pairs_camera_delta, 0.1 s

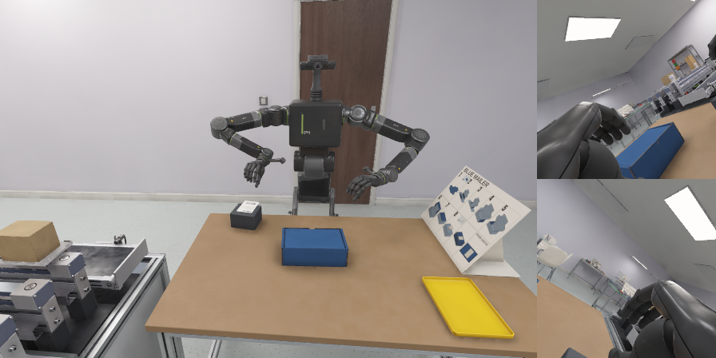R -62 16 1388, -20 91 -38, -22 -42 -88, 40, tips 15 19 124, 21 74 125, 4 74 125, -13 75 122, -27 77 109. L 373 70 1316, -64 76 -8, 52 52 68, 59, tips 15 -10 125, 21 -83 125, 4 -83 125, -13 -84 122, -27 -86 109. Base. Camera 727, -3 -93 -37

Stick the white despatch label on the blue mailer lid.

R: position x=+0 y=-1 z=+1 thumb thumb_x=+0 thumb_y=+1 thumb_z=+0 index index_x=+0 index_y=+0 index_z=+0 middle middle_x=+0 middle_y=+0 middle_z=+0 ring ring_x=+0 ring_y=+0 ring_z=+0 little little_x=+0 little_y=+0 little_z=+0 | L: position x=+0 y=-1 z=+1 rotation rx=+0.1 ry=+0.0 rz=+0.0 grip=-1 thumb thumb_x=+0 thumb_y=+0 thumb_z=+0 index index_x=+0 index_y=+0 index_z=+0 middle middle_x=+0 middle_y=+0 middle_z=+0 ring ring_x=+0 ring_y=+0 ring_z=+0 little little_x=+0 little_y=+0 little_z=+0 | base forward=-48 left=-12 turn_left=+0.3
